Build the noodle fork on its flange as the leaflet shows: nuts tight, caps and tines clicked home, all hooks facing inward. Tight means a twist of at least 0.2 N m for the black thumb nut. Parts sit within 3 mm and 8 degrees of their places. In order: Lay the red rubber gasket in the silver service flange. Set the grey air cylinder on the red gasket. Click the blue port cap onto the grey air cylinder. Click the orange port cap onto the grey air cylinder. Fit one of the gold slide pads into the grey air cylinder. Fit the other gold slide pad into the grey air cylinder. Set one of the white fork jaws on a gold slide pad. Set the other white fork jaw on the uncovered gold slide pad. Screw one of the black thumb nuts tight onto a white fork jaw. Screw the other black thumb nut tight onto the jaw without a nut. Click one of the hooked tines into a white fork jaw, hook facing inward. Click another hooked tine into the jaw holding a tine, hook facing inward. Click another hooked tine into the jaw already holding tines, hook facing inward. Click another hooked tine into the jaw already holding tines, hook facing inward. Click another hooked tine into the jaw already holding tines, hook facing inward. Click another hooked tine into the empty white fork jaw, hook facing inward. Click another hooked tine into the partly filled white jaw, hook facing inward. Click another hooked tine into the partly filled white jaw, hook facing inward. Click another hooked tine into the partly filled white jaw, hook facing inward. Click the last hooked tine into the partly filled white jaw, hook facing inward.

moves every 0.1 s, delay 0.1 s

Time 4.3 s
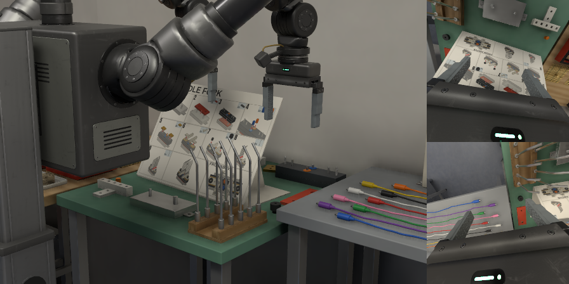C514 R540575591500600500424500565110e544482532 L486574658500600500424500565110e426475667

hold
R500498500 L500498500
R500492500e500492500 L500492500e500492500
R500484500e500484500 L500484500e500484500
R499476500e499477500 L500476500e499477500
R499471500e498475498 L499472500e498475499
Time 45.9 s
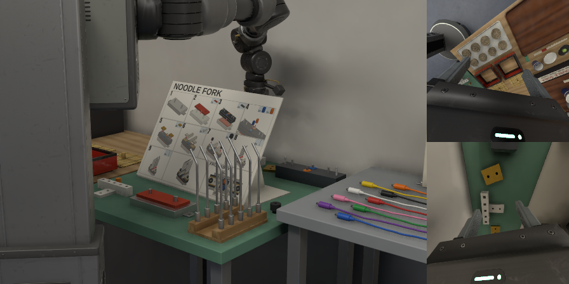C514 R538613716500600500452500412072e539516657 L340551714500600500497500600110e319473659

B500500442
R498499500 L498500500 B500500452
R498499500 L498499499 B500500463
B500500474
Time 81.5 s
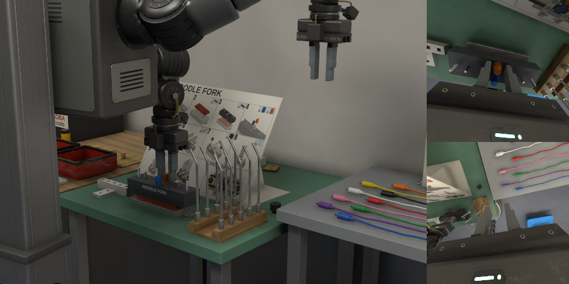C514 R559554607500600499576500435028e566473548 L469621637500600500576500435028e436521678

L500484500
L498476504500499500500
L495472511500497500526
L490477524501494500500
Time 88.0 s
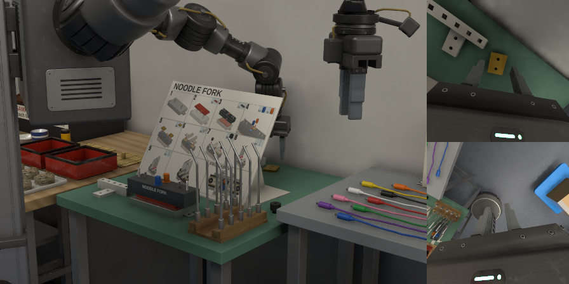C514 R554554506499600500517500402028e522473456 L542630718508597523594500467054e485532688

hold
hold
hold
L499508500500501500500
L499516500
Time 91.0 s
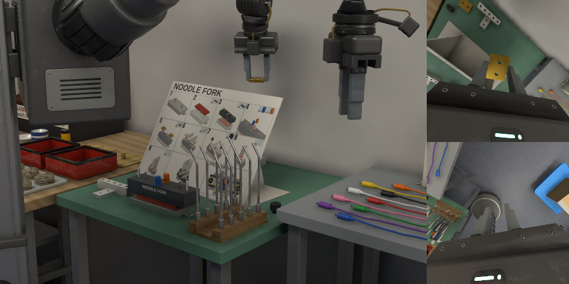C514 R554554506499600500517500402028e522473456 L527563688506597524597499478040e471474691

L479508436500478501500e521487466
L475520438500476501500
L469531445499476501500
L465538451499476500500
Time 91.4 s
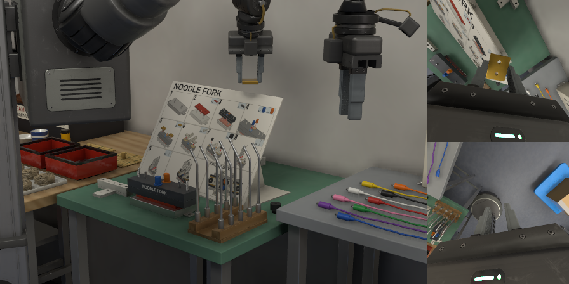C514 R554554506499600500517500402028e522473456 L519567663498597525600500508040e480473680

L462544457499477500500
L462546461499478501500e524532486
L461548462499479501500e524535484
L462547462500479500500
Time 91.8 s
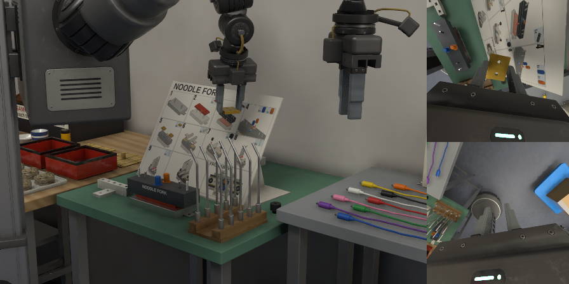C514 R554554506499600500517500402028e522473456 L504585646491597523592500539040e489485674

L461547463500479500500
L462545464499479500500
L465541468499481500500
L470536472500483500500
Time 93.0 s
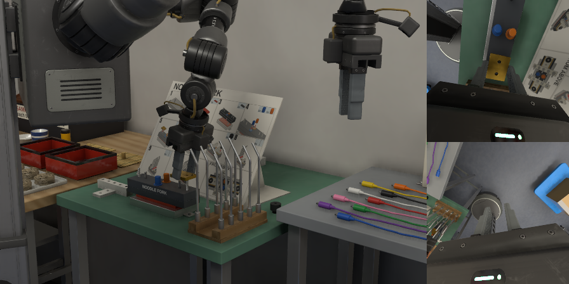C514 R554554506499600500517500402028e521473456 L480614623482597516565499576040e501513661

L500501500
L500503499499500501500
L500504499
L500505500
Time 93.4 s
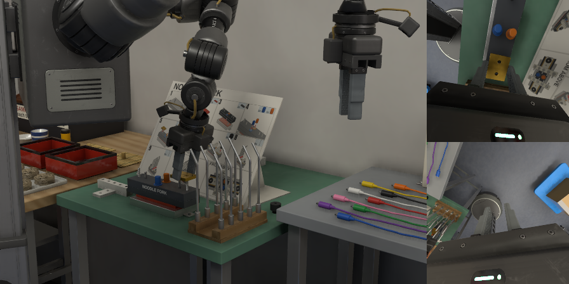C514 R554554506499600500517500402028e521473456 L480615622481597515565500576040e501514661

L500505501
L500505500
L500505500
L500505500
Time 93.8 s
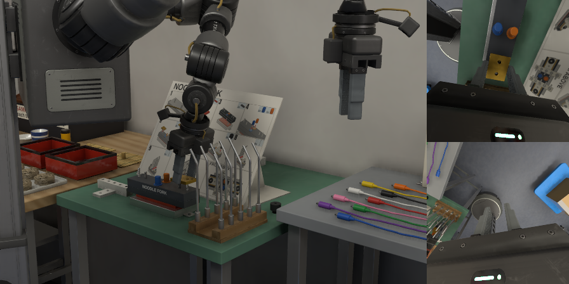C514 R554554506499600500517500402028e521473456 L480617623481597515565501576040e501516661

L500505500
L500505500
L499505500
L500505500
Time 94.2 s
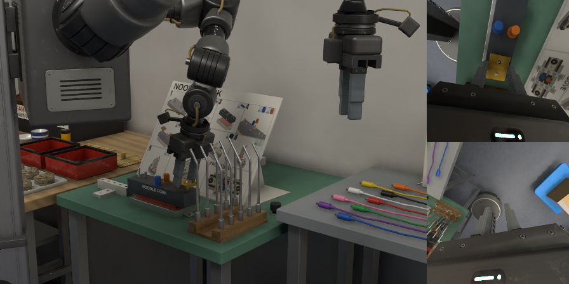C514 R554554506499600500517500402028e521473456 L480620623481597515565501576040e501519661

L500505500
L500505500
L500504500
hold
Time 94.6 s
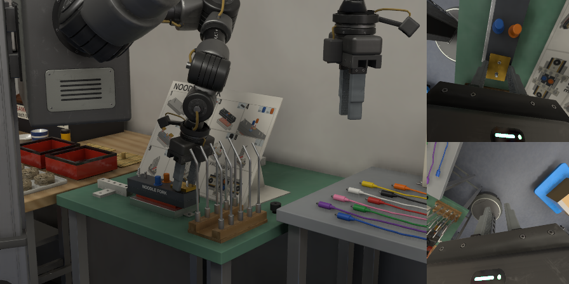C514 R554554506499600500517500402028e521473456 L480622623481597515565501576040e501520661

hold
L500500500
hold
hold
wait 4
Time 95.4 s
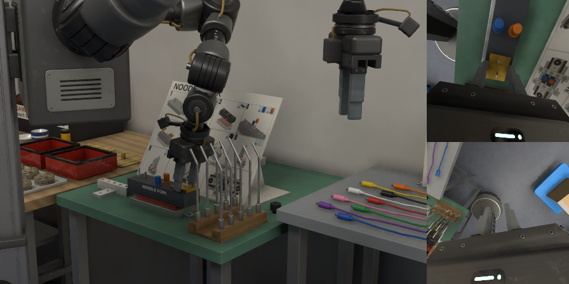C514 R554554506499600500517500402028e521473456 L480622623481597515565501576040e501520661

hold
L500500500500500500512
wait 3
L499498500
L499489500
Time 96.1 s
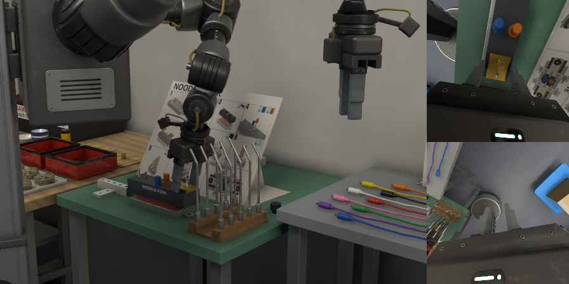C514 R554554506499600500517500402028e521473456 L480622622481597516565501576052e501520661

L500481501
L500476503500499499500
L499477508500497499514
L498477517499493499500
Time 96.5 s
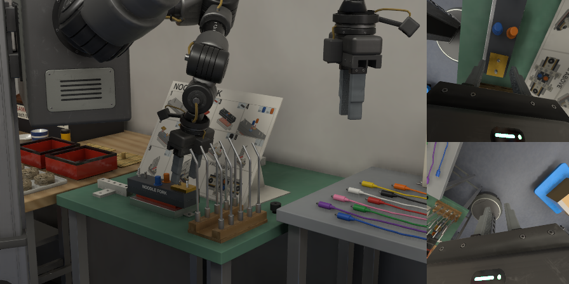C514 R554554506499600500517500402028e521473456 L480614623482597515564500577052e500513664

L498477527499489499500
L497471539499484499500
L496465547498480498500e459464561
L496460553498478497500e447460564
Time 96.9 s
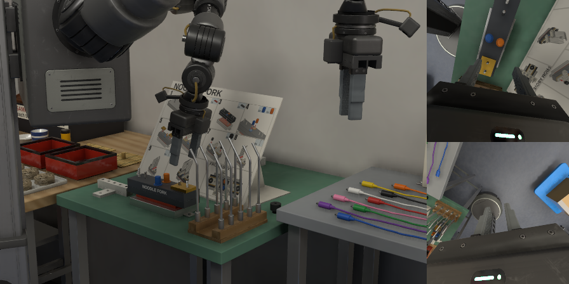C514 R554554506499600500517500402028e521473456 L479603635481598511549500587066e489501683

L496459554499478497500
L496458555500477497500
L496458554500477497500
L497459555500477497500
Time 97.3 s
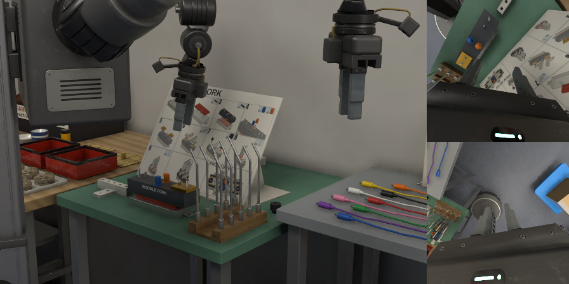C514 R554554506499600500517500402028e521473456 L478587657484599503519500598066e462488706

L499461556500477497500
L502465559500476497500e438488523
L506470561501476497500e449485513
L512475563502475497500e463489507
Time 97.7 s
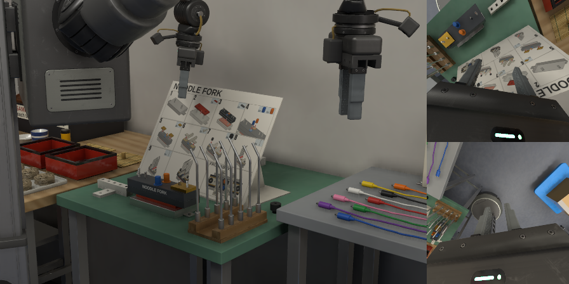C514 R554554506499600500517500402028e521473456 L477571681489599497486501599066e435482716

L517480566502475497500e476496504
L521487567503476497500e490501503
L524494567503477497500e502503501
L526503567504477497500e513505499
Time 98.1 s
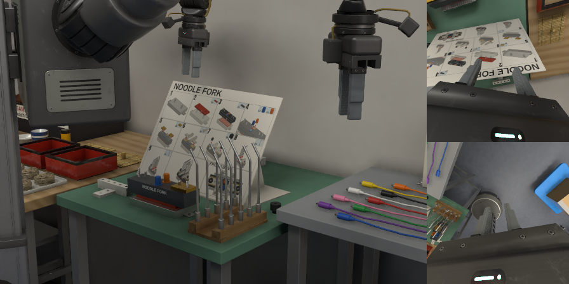C514 R554554506499600500517500402028e521473456 L484564707495600496453501589066e429482718

L526513565504478498500e522510498
L525526560504481498500
L522539553503484498500
L516552543503489499500
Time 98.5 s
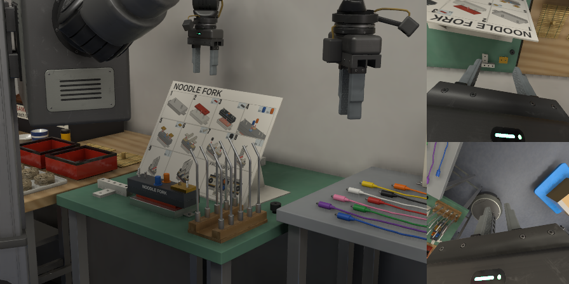C514 R554554506500600500517500402028e521473456 L494571732499600497430501571066e439489717

L511561533503493499500
L507567523e518549503
L504570516e515554502
L502570513e515554498
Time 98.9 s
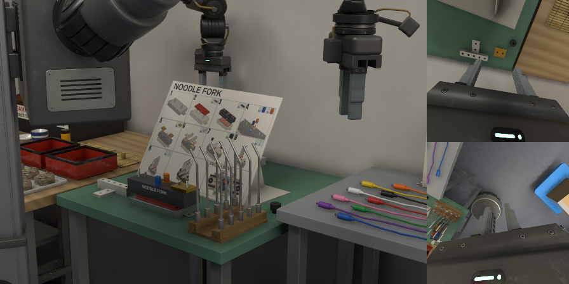C514 R554554506499600500517500402028e521473456 L497595744500600499424500565066e447507718

L503569512e519551493
L504564510e521549488
L503556508501500500500
L502542506
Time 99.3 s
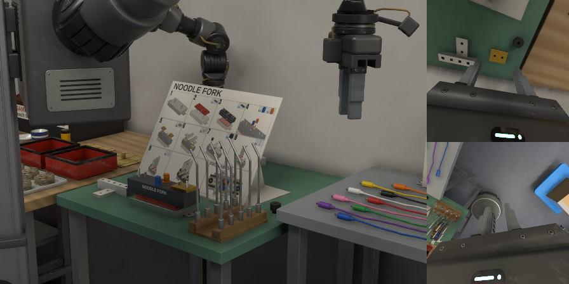C514 R554554506499600500517500402028e521473456 L498621749500600499424500564066e455526714

L502530504
L502515501
hold
hold
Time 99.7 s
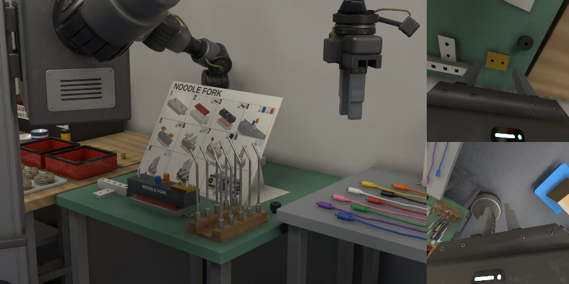C514 R554554506499600500517500402028e521473456 L498631751499600500423500564066e459533710

hold
L500502500
L500510500500500499500
L500517500
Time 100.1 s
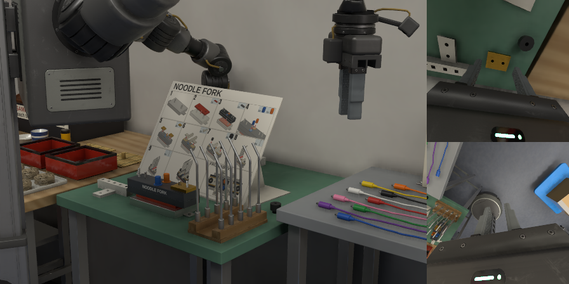C514 R554554506499600500517500402028e521473456 L498632751500600500424500564066e459534710

L500519499
L501514499500500500475
L500508500
hold
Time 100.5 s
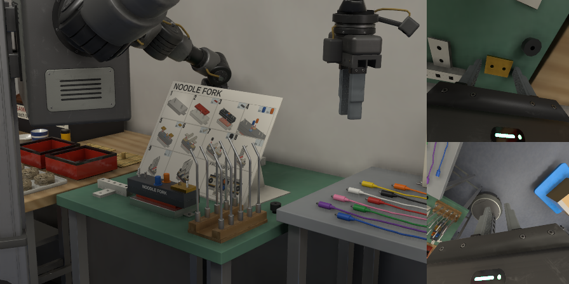C514 R554554506499600500517500402028e521473456 L498638751500600500423500564066e461540707

hold
hold
hold
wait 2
L500491500
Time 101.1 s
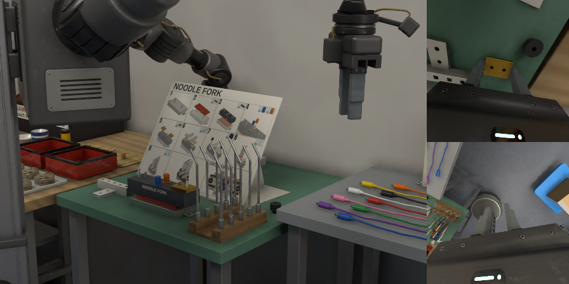C514 R554554506499600500517500402028e521473456 L498639751500600500423500564051e462540707

L500482499500502500500
L502474497500505500500
L503471493500509500500
L505464488500515500500
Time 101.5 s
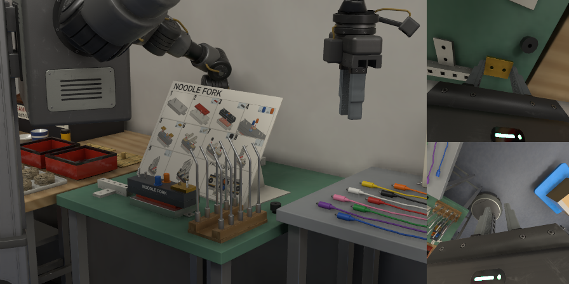C514 R554554506499600500517500402028e521473456 L499632750500600500426500568051e458532712

L507457485500520500500e487460512
L509448482500524500500e489456510
L509442480499527500500e489460507
L509440480499528501500
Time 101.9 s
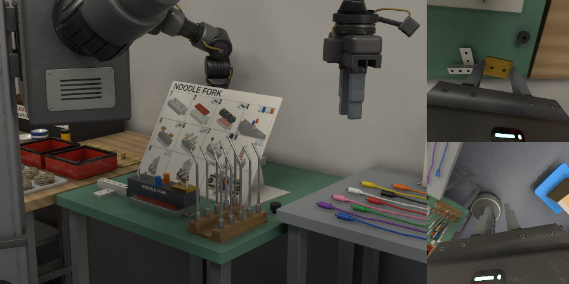C514 R554554506499600500517500402028e521474456 L502613744501600501449500586051e452515716

L510440480500529501500
L511440479500529500500
L508441477500529500500e498458495
L504443472499531501500e496459494
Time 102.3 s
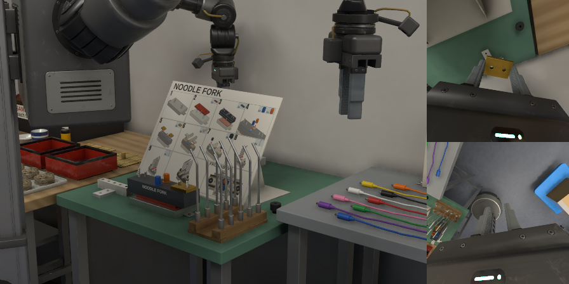C514 R554554506499600500517500402028e521474456 L506589736501600500488500599051e450500716

L498447467500533501500e492462495
L490455460500535501500e483468498
L483463455500535500500e478470499
L478476457499530501500e478479501
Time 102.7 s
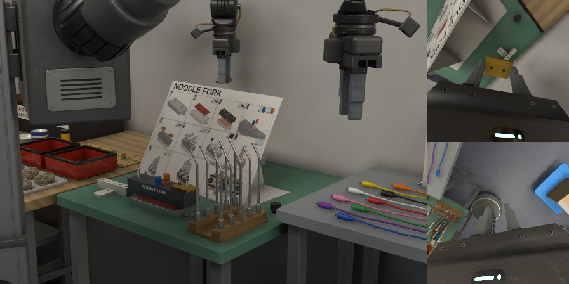C514 R554554506499600500517500402028e522473456 L504569721500600501534499594051e443486715

L477486462499525501500e480489503
L481494470499518501500e485492502
L487498479499512501500e490493500
L494499489e496495499
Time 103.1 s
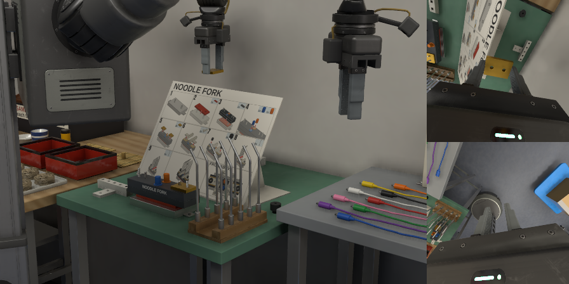C514 R554554506499600500517500402028e521473456 L496564707500600501562499578051e437481715

L498500495499502500500e498498500
L500500499
hold
hold
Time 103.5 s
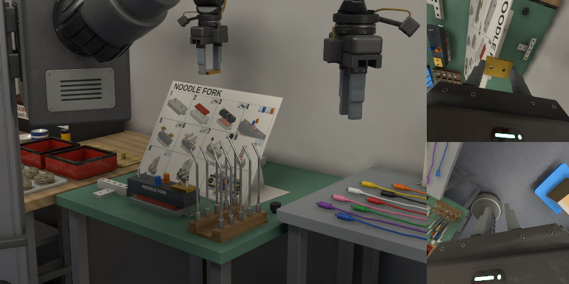C514 R554554506499600500517500402028e521473456 L495564706500600500565500576051e436481715

B496500500
B485500500
B470500500
B457500500
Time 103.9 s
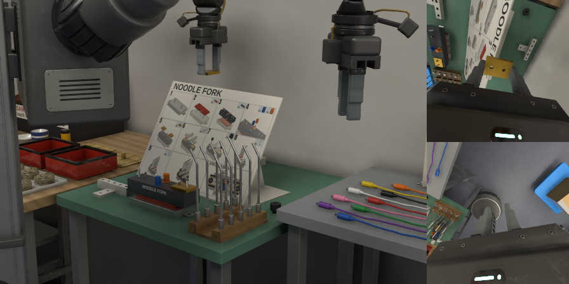C514 R552555506499600500517500402028e516473454 L493564705499600499564501576051e431481713

B447500500
B440500499
B441500499
B447500499
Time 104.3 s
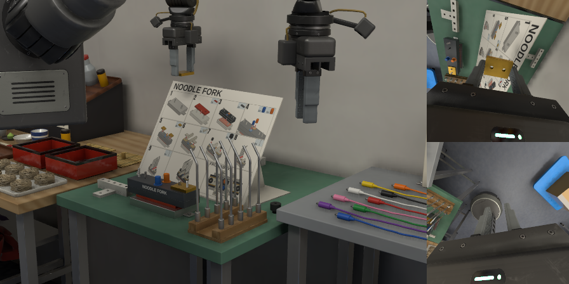C514 R528554497500600500517500402028e494473446 L470563697500600500565500576051e409481705

B458500500
B472500500
B487500500
hold
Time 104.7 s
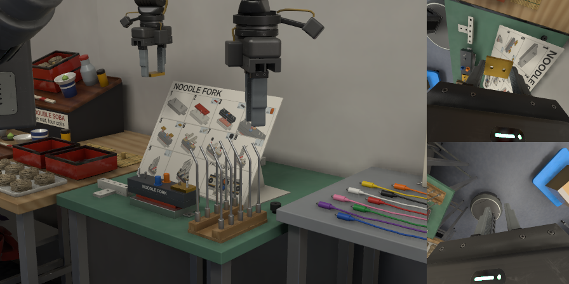C514 R513554492500600500517500401028e482473441 L455563691501600500565500576051e397481701

L504501501500500501500
hold
hold
L497498499
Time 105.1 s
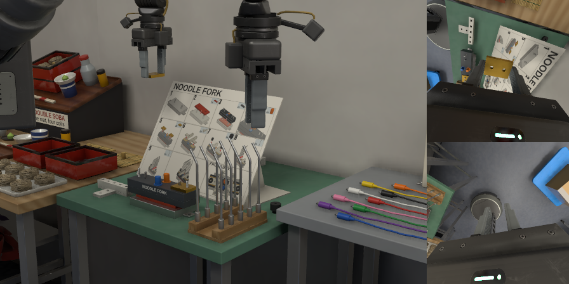C514 R515554492499600500517500401028e482473441 L457564691500600500565501576051e397481701

hold
hold
hold
hold
